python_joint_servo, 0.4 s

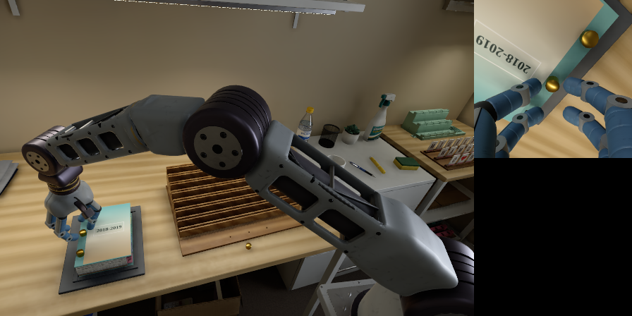R joints 26 57 60 -3 57 -71, 966 -340 876, 8 -8 -99, 69 72 0, 23, tips 19 -20 147, 18 19 147, -18 19 146, -18 -19 147. Torso joints 387. Base. Camera 693 164 1458, -19 -79 -58, -98 16 10
arm.servo_j([0.454, 0.999, 1.048, -0.044, 0.992, -1.240])
arm.gripper.move(0.023)
arm.move_thumb(0.019, -0.020, 0.147)
arm.move_index(0.018, 0.019, 0.147)
arm.move_middle(-0.018, 0.019, 0.146)
arm.move_ring(-0.018, -0.019, 0.147)
torso.move(0.387)
base.move(0.000, 0.000, 0.000)

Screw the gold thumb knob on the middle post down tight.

arm.servo_j([0.471, 1.003, 1.040, 0.085, 1.013, -2.239])
arm.gripper.move(0.017)
arm.move_thumb(0.019, -0.016, 0.147)
arm.move_index(0.018, 0.016, 0.147)
arm.move_middle(-0.018, 0.016, 0.146)
arm.move_ring(-0.018, -0.016, 0.147)
